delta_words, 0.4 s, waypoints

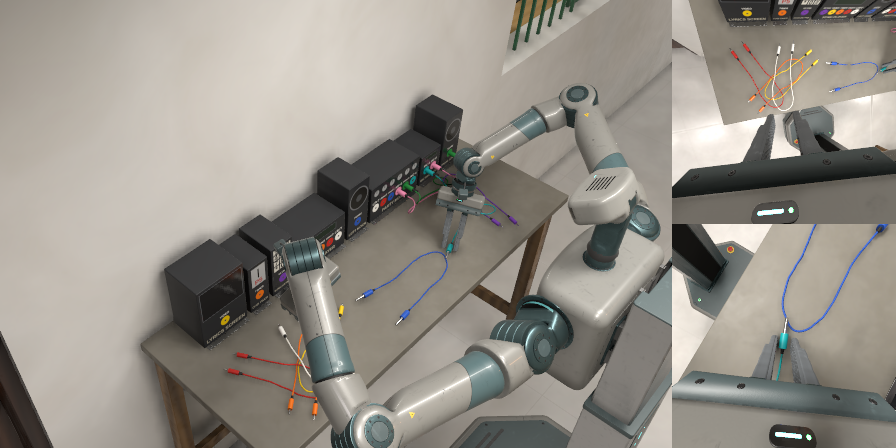R 367 1563 1565, -12 94 -31, -93 0 36, 25. L -15 1268 1043, 10 96 25, 66 -25 71, 34. Base. Camera 1580, 1 69 73, 100 -2 0

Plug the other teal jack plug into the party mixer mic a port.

R down 2 close 25 L away 1 open 1 B501500501
